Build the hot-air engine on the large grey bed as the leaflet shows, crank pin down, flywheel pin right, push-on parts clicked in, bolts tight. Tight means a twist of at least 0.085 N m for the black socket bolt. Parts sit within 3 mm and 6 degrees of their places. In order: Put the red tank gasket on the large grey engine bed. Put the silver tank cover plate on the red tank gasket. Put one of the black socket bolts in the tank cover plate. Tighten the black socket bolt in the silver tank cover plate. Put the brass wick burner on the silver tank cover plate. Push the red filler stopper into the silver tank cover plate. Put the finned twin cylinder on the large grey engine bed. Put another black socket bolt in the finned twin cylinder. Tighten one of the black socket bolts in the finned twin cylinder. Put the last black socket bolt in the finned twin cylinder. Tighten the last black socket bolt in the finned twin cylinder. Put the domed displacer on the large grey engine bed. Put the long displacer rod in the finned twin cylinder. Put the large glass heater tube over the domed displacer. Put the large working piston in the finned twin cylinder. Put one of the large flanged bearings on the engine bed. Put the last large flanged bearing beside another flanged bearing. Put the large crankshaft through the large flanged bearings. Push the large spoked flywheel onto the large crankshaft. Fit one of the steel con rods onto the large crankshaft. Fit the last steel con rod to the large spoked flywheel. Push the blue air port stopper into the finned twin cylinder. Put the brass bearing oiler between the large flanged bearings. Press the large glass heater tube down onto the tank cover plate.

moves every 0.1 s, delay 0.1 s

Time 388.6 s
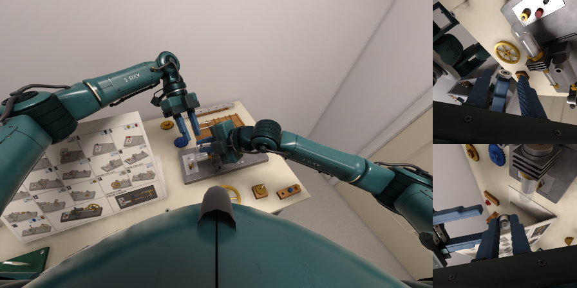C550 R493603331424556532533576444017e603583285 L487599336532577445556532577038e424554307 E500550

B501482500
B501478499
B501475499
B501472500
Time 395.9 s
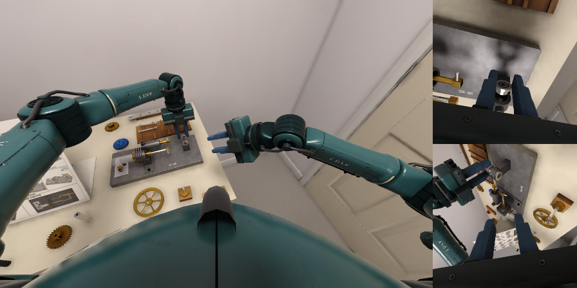C550 R502596327424556532533576444029e612578281 L471626363504599487594500533022e429557308 E500550

hold
hold
L501498498
L502496496501500500500
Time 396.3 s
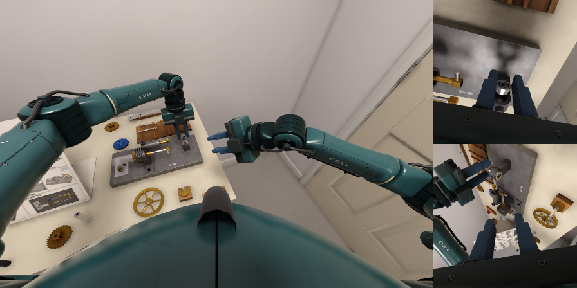C550 R502596327424556532533576444029e612578281 L471626363504599487594500533022e429557308 E500550

L502496496
L502499497
hold
L500502499
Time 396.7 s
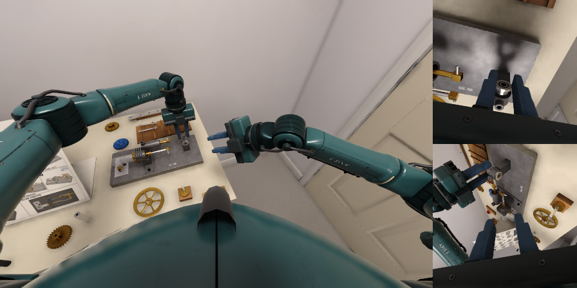C550 R502596327424556532533576444029e612578281 L472625361504599488594500533022e428556308 E500550

L500501499501500501500
L500500498503501501500
L500500499505501501500
L500500499506500502500
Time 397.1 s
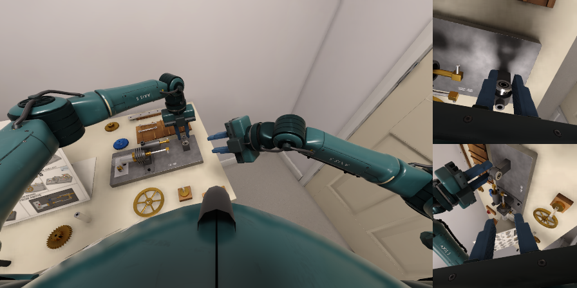C550 R502596327424556532533576444029e612578281 L472625361503600491595500532022e426556307 E500550

L500500499507499503500
L501499499506500502500
L501499499503500501500
hold
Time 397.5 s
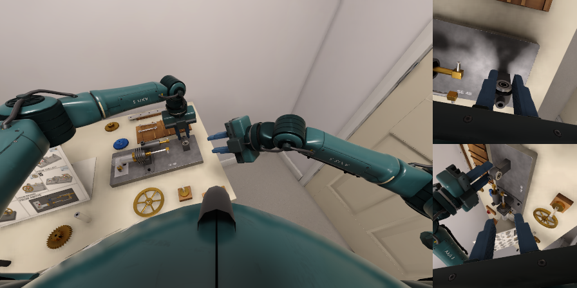C550 R502596327424556532533576444029e612578281 L472625361500600500595500533022e423555306 E500550

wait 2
L500500499
hold
L500500499
L501500498
